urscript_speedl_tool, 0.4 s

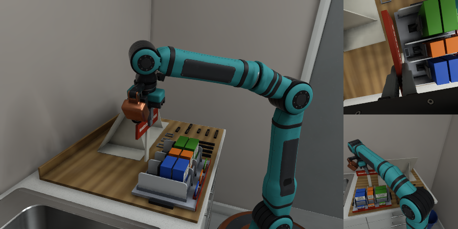R -60 332 781, 6 98 20, 96 0 -30, 7. Base. Camera 554, 2 36 93, 100 -6 0

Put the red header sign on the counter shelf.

speedl(in_tool([0.008, 0.026, 0.009, 0.00, 0.00, 0.00]), a=5)
rq_move(255)
set_base([0.000, 0.000, 0.000])
